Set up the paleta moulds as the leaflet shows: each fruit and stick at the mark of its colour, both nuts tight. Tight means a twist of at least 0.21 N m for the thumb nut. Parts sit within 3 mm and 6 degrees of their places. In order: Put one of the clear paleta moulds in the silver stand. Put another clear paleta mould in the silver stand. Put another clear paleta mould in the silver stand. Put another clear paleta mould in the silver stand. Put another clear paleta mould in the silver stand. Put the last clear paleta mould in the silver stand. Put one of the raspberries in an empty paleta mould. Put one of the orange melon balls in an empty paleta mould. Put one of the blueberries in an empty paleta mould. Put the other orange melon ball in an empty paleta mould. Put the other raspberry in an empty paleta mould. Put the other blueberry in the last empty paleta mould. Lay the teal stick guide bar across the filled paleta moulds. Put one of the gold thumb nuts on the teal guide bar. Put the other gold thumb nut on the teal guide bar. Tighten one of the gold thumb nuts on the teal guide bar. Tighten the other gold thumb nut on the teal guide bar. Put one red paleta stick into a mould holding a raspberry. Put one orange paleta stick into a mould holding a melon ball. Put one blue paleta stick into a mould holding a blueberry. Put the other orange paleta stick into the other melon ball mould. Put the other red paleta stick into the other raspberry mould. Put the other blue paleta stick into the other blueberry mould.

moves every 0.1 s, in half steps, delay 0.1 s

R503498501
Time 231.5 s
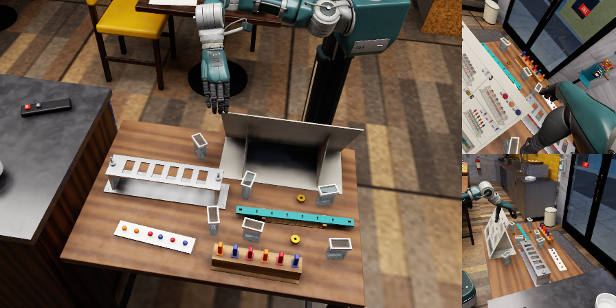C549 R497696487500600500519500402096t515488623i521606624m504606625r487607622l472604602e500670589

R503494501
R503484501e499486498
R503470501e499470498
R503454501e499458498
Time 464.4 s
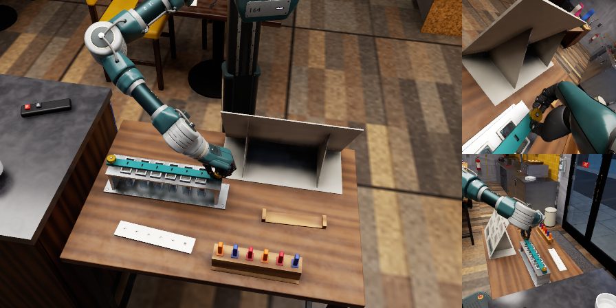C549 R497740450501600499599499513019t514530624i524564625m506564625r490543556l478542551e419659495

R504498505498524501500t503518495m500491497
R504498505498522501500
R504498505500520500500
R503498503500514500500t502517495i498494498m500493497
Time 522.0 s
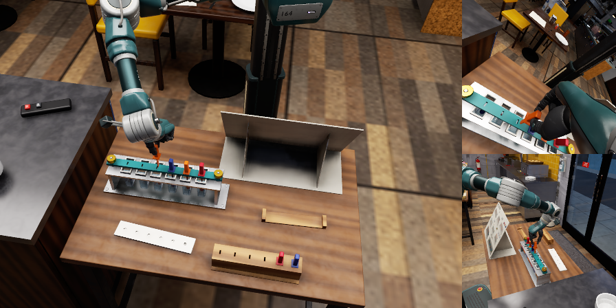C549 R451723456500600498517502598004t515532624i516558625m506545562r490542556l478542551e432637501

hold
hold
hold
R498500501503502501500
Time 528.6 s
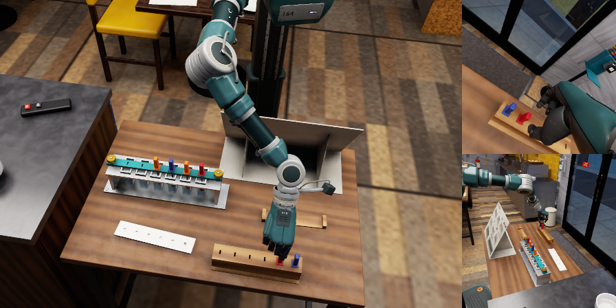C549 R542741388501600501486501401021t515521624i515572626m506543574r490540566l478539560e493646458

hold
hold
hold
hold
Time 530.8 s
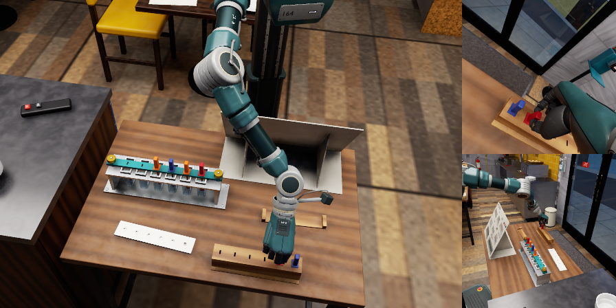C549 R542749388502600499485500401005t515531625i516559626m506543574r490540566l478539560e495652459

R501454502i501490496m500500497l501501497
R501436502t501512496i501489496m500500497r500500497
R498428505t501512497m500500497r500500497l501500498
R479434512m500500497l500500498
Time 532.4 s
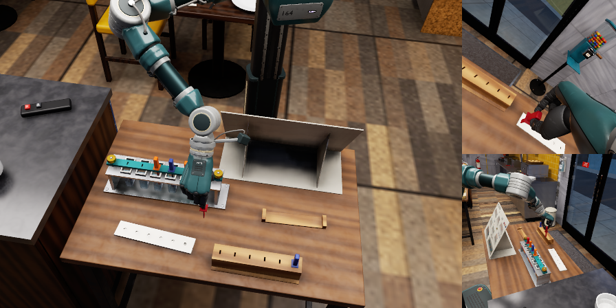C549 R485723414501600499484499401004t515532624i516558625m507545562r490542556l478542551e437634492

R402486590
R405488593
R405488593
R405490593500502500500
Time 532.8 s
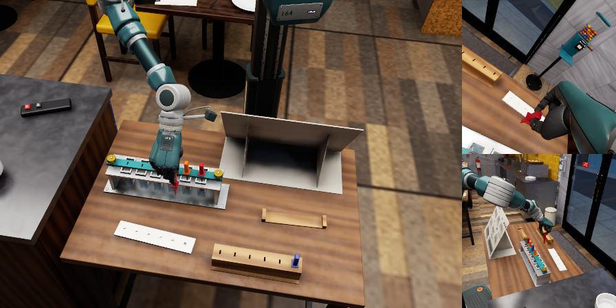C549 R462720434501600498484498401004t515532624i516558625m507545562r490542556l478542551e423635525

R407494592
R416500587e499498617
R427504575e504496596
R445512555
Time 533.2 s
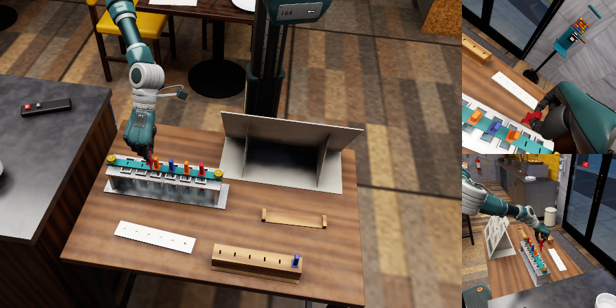C549 R443719452501600498483498401004t515532624i516558625m507545562r490542556l478542551e422635550

R464516536
R485512518
R496506506
hold
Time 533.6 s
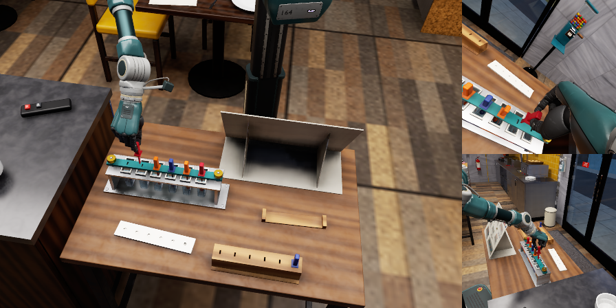C549 R436721458501600498483498401004t515532624i516558625m507545562r490542556l478542551e423634554

hold
hold
hold
Rt502512497i502489497r500501499
R504500499
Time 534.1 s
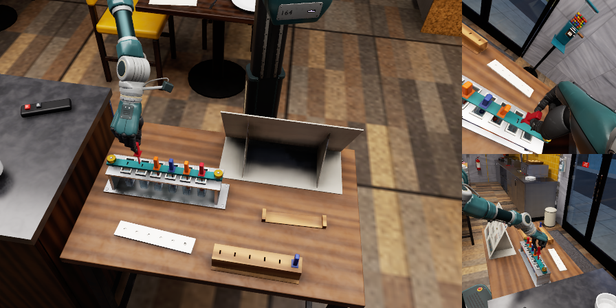C549 R436722458501600498483498402004t515533624i516559625m507545562r490542556l478542551e423634554

hold
hold
hold
R507500502
R511500500
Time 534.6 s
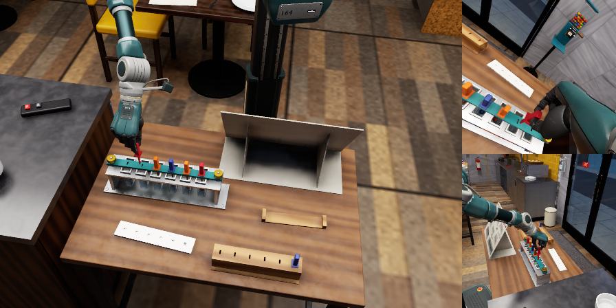C549 R436722458501600498483498402004t516533624i516559626m507545562r490543555l478542551e423634554

R513502500499500503500
R509504501
R504506501
R503506501
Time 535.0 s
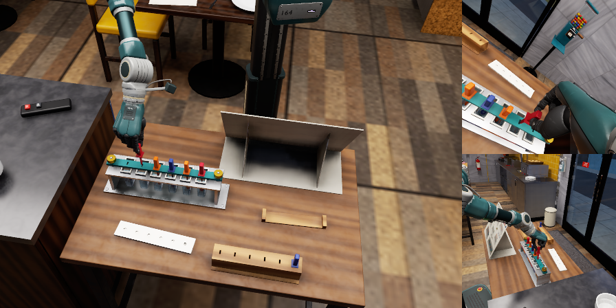C549 R437723458500600498483498402004t516533624i516559626m507545562r490543555l478542551e423635553

R503506501
R503504501
R503506501
R503508501
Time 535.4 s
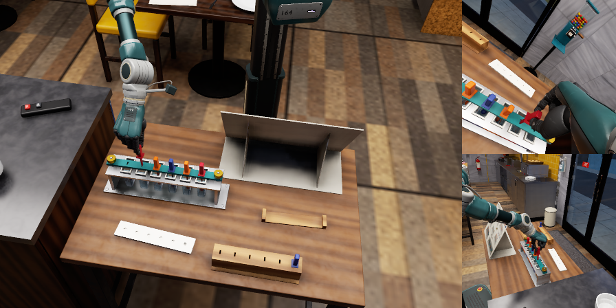C549 R437724458500600498483498402004t516533624i516559626m507545562r490543555l478542551e423635553

R503510501
R503508501
hold
R503500501
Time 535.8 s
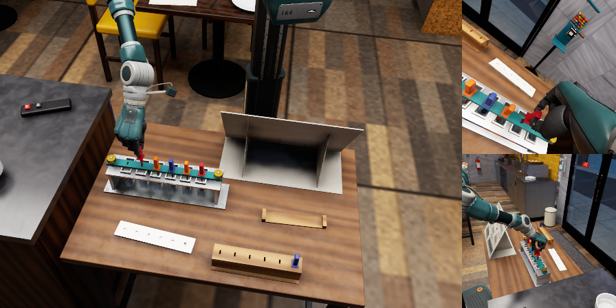C549 R437726458500600498483498402004t516533624i516559626m507545562r490543555l478542551e422635552

hold
hold
R503518501
R503536501
R503544501e499518479
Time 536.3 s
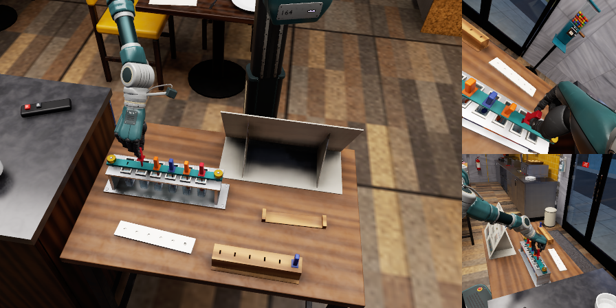C549 R437728458500600498483498402004t516533624i516559626m507545562r490543555l478542551e422636551

R502538499
R503524501
hold
hold
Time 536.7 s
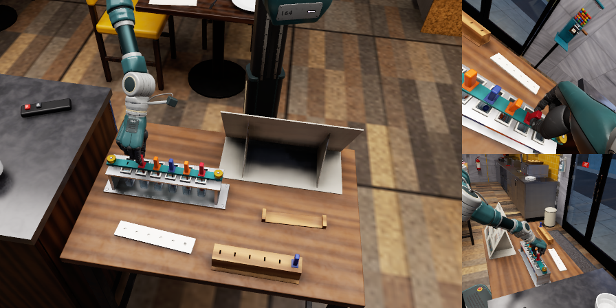C549 R437735457500600498483498402004t516533624i516559626m507545562r490543555l478542551e422638548

hold
Rt501506498i501494498
Rt499500500i500499500
Rt500499500i500501500
R503494501t500499500i500502500
R503476501t501498500i500502500
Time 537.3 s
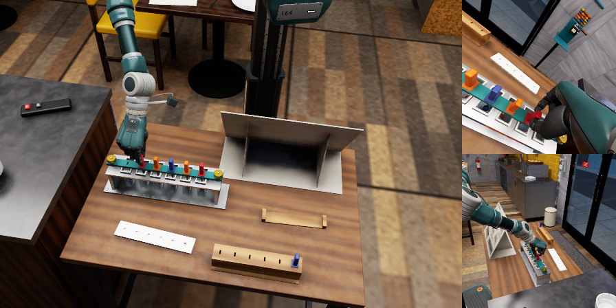C549 R437735458500600498483498402006t515531625i516560626m507545562r490543555l478542551e422638548

R506454498t500497500i499503500
R523446488t500492500i499508500m500499504r500499504l501498502
R544450474t499491499i499511499l500499503
R574466453i500508499m500499508r500498507l501498506
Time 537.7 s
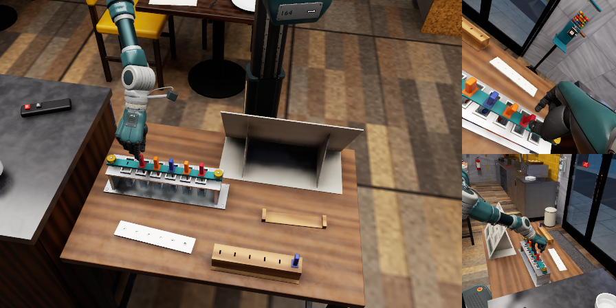C549 R439727457500600498483498402012t516528625i515564626m507545563r490543556l478542551e422636550

R598480436t500497500r500499504l500499504
R616494425500498500500i500501500m500500506
R621502423m500500504r500500502l500500502
R621508423
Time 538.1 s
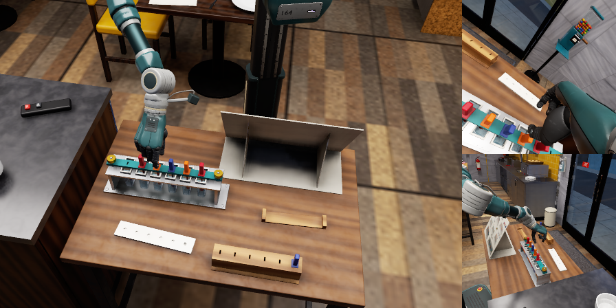C549 R460723443500600498483498401022t515521624i515573625m507543572r490541562l478540557e423635526

R620512426r500500502e546498352
R620512426r500500502l501500501e559508360
R621516428
R621516428500498500500l500500501
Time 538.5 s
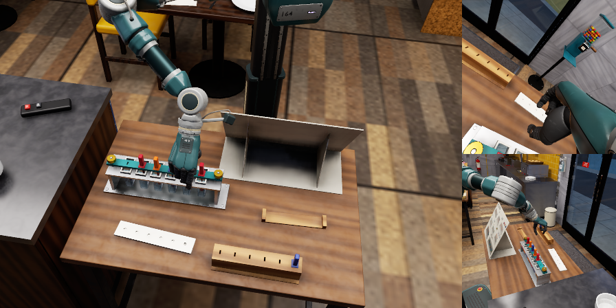C549 R485725428501600498483498401022t515521624i515573625m507543574r490541565l479540559e435636496

R620518426
R620518426
R618518427500500500500
R619520428e609522419
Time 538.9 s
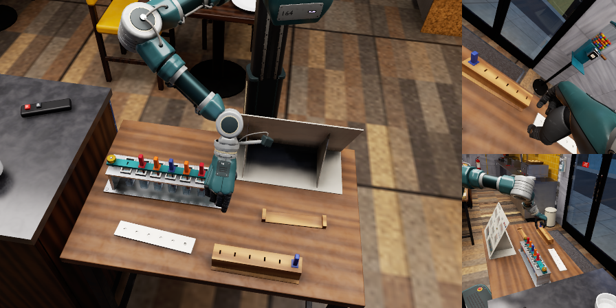C549 R506729414501600499484499401022t515521624i515573625m507543574r490541566l478540559e449639479

R618520427e615522430
R619524428e621528440
R615524430e625534452
R608526434
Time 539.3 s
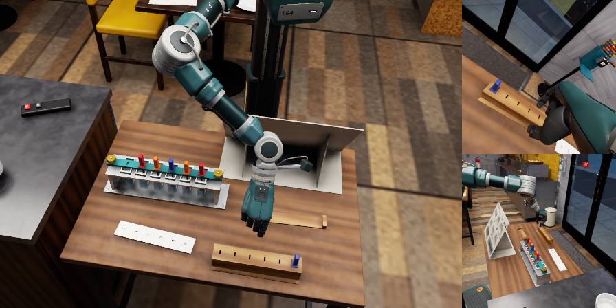C549 R531734400501600500484500401022t515521624i515573625m507543574r490541566l478540559e473644464

R594526441
R569526456
R545524471
R519514487
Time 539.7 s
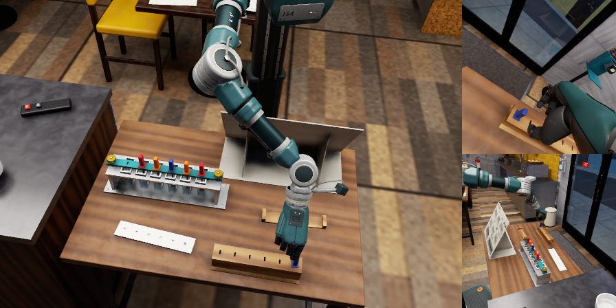C549 R551740387501600500484501401022t515521624i515573625m507543574r490541566l478540559e499652459

hold
R499498503
hold
hold
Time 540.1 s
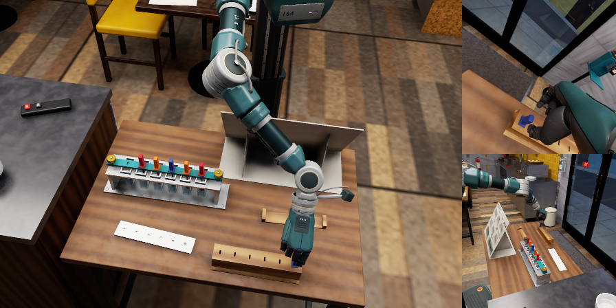C549 R552742386501600500484500401022t515521624i515573625m507543574r490541566l478540559e500653459

hold
hold
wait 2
R499514504t500505500i500495500
R499530504500498500500
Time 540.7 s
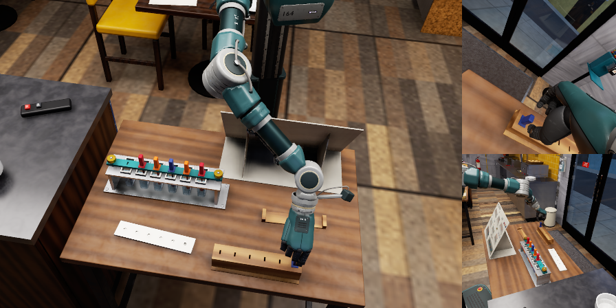C549 R553742386501600500484500401022t515521624i515573625m507543574r490541566l478540559e500654459

R502538506t500505500i500495500
R501530502t500505500i500495500
R501518504t500504500i500495500
R501506504t500504500i500495500
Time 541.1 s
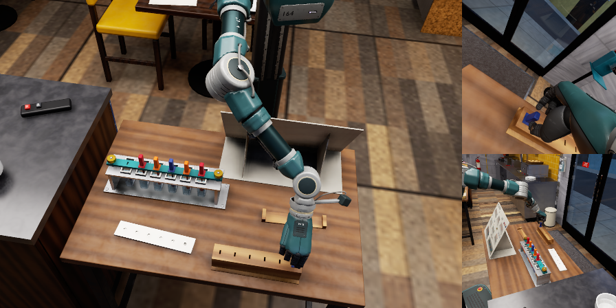C549 R552749386501600500485500401011t515528625i515566626m507543574r490541566l478540559e503658460

Rt499504500i500495500
Rt499504500i500495500
Rt500505500i501494500
Rt500501499i500498499
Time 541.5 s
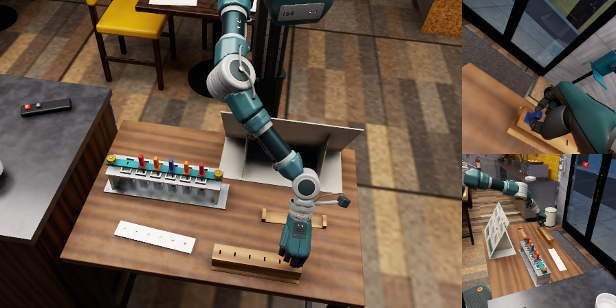C549 R552750386501600500485500401005t515532625i515561626m507543574r490541566l478540559e503658460

Rt501506498i501494498m500500499r500500499
R501496504t501510497i501490497m500500497r500500497l501500498
R501476504t502512496i502489496
R501450502m500500497r500500497l501500497
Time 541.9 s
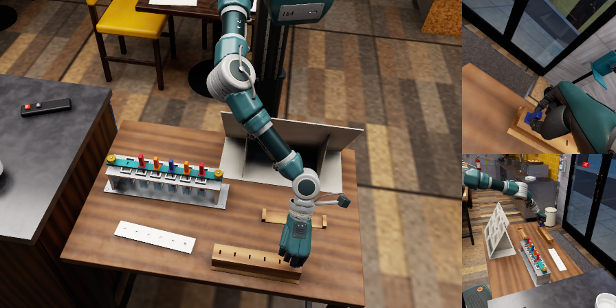C549 R552749386501600500485500401004t515533624i516559626m507544572r490541564l479540558e502657460

R501432502t501512496i502489496m500500497r500500497
R496430506t501512497m500500497l500500498
R473440514m500500497r500500497l500500498
R445456524
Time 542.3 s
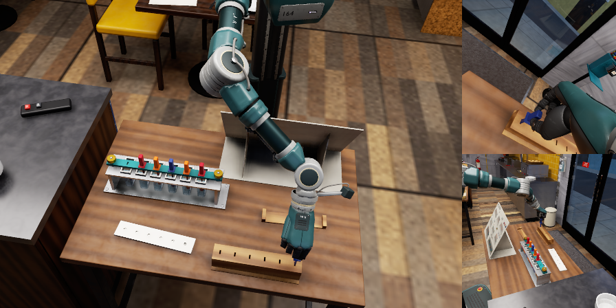C549 R552736386501600499485500401003t515533624i516559625m507544568r491541561l479540555e495648459

R410470534m500500497r499500497l500501498
R389474541
R375480548m500500497r500501498l500501498
R373482549
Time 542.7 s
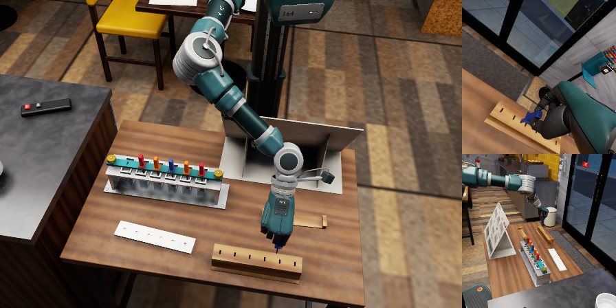C549 R536731391501600499485499401003t515533624i516559625m507544566r490541558l478541553e479643461

R374486551502502499500
R373486549m500501499r499501499l500501499
R372488552e404476572
R372488553500500500500
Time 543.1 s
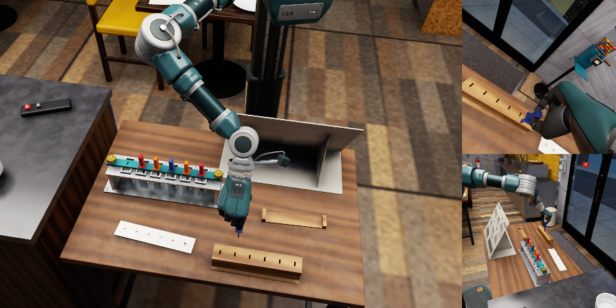C549 R509727401501600499484499401003t515533624i516559625m507544564r490542557l478541552e456639473

R373488555
R374488559
R376488565
R380486568
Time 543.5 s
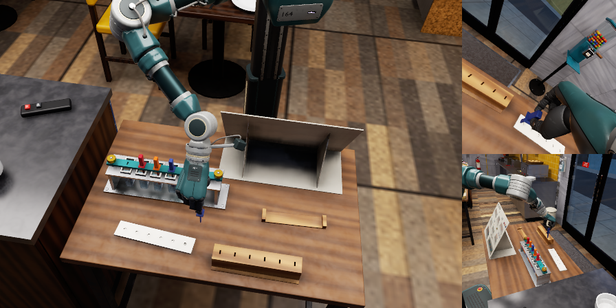C549 R479725413501600499484499401004t515533624i516559625m507545563r490542556l478542551e434635497

R384484573500502500500
R388484580
R393484587
R397484593
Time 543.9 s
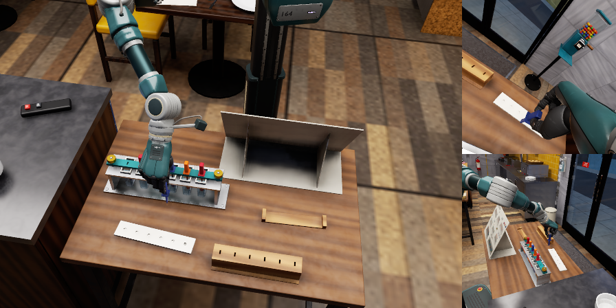C549 R455722427501600498484498401004t515533624i516559625m507545563r490542556l478542551e424635522

R404484600
R411486603e495500629
R420490598
R429498588
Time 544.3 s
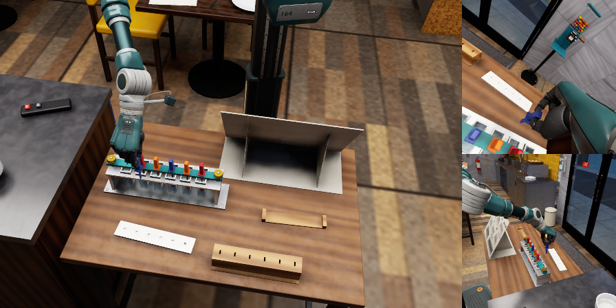C549 R437719444500600498483498401004t515533624i516559625m507545563r490542556l478542551e422635542

R447510565
R466518542
R486516520
hold
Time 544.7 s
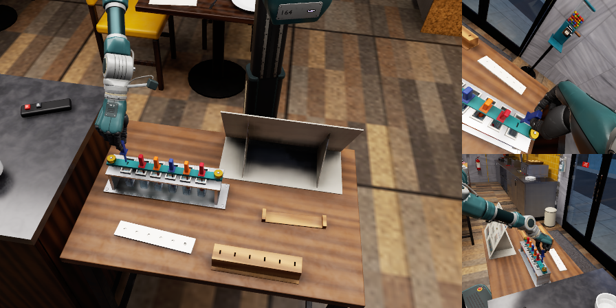C549 R424721459500600498483498401004t515533624i516559625m507545563r490542556l478542551e423632556

hold
hold
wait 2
R504500499
hold
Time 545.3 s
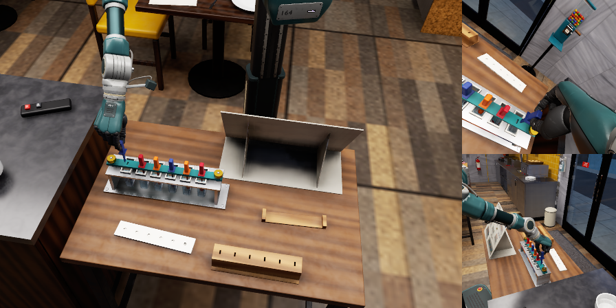C549 R424722459500600498483498401004t515533624i516559625m507545563r490542556l478542551e423632556

R504500499
hold
hold
hold
R508500504500502500500
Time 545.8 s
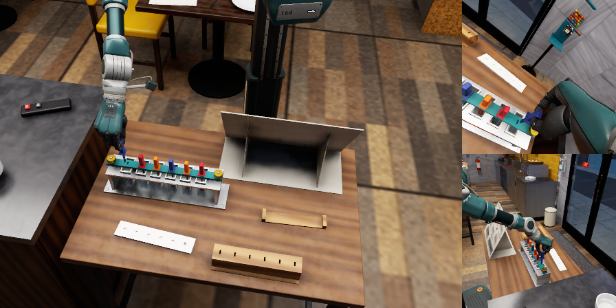C549 R424722459500600498483498401004t515533624i516559625m507545563r490542556l478542551e423632555

R512502504499502503500
R515504505499502503500
R510506503
R505506502
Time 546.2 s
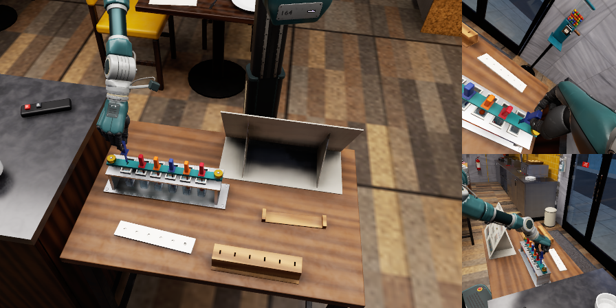C549 R426722459499600498482498402004t515533624i516559625m507545563r490542556l478542551e423634556

R503506501
R503506501
R503506501e500506500
R504506501
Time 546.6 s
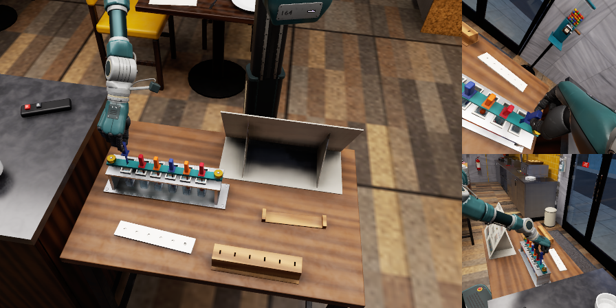C549 R426724460499600498482498402004t515533624i516559625m507545563r490542556l478542551e423634556

R504506499
R503510501
R503508501
R503504501
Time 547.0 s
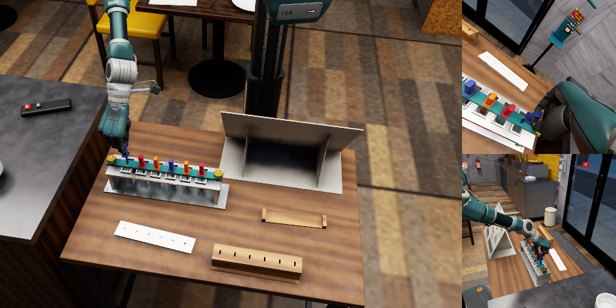C549 R426726460499600498482498402004t515533624i516559625m507545563r490542556l478542551e423635556

hold
hold
R503518501
R503536501
R502544499
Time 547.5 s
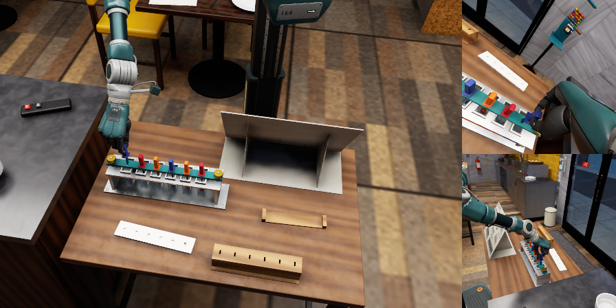C549 R426728460499600498482498402004t515533624i516559625m507545563r490542556l478542551e423636554

R504538499
R504524501
hold
hold
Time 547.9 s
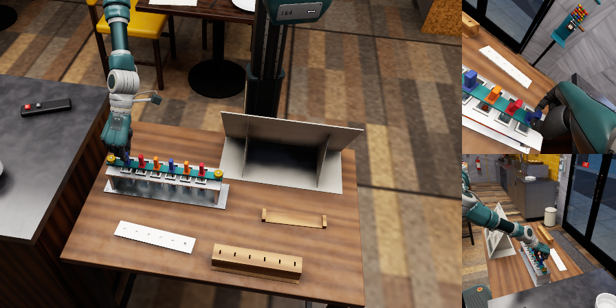C549 R426735459500600498482498402004t515533624i516559625m507545563r490542556l478542551e423638551

hold
hold
hold
R501500502
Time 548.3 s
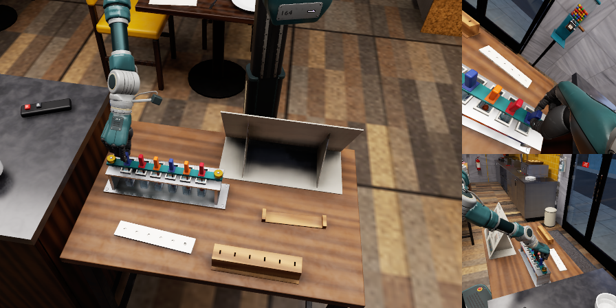C549 R426735459499600498482498402004t515533624i516559625m507545563r490542556l478542551e423638551

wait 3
Rt501506498i501494498
Rt499500500i500499500
Rt500499500i500501500
R503494501t500499500i500502500
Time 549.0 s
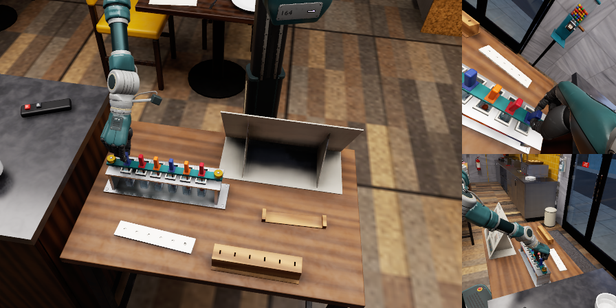C549 R426735459499600498482498402005t515532624i516560625m507545563r490542556l478542551e423638551

R503476501t501498500i500502500
R503452501t500497500i499503500
R503424501t500492500i499508500m500500502r500500503l501498502e502470529
R504402501t500488500i500513500m500499507r500499504l500499503e504470537
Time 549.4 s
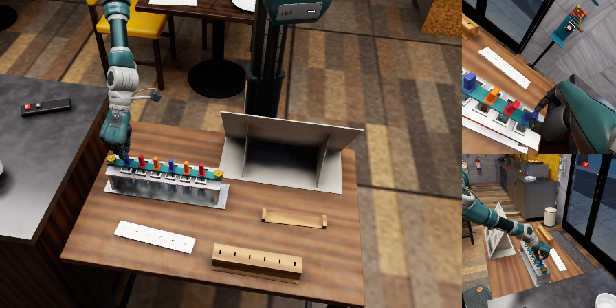C549 R426728459499600498482498402010t515529624i515563626m507545563r490542556l478542551e423635555

R504392501t500484500i500516500m499500505r501497505l501498505
R503396501t500486500i500515500m499500506r500499505l500499504
R503420501m500500505r500500504l500500503e507486525
R504444501r500501503l500500502
